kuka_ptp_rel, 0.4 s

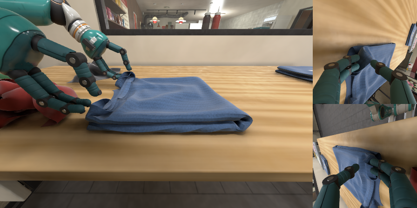R joints 134 -17 -104 44 116 -112 -10, 363 131 864, 0 -68 -73, -2 73 -68, 25, tips 0 -22 146, 12 20 147, -12 20 146. L joints 77 57 -42 83 -73 71 -56, 580 118 862, 1 -69 -73, 1 -73 69, 25, tips 0 22 146, 12 -20 147, -12 -21 147. Torso joints 398. Base. Head 0 30. Camera 188 0 949, 87 0 -50, 0 -100 0

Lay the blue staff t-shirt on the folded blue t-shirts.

R: PTP_REL {A1 4.64, A2 9.29, A3 4.84, A4 12.69, A5 2.90, A6 8.76, A7 4.33}
R: GRIP(25.0)
L: PTP_REL {A1 5.09, A2 1.88, A3 -2.56, A4 1.16, A5 -3.15, A6 4.96, A7 4.46}
L: GRIP(24.3)
